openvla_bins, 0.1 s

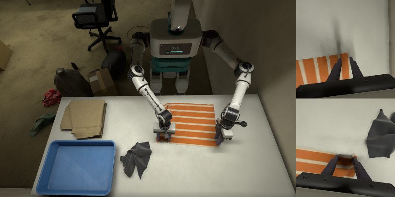R 104 274 1021, 4 68 73, -99 -5 10, 58. L 438 267 967, 4 71 70, -4 70 -71, 32. Base. Camera 1869, -5 -48 -88

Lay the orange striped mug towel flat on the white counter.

128 128 128 128 128 128 116 123 121 127 127 124 130 54 128 128 128
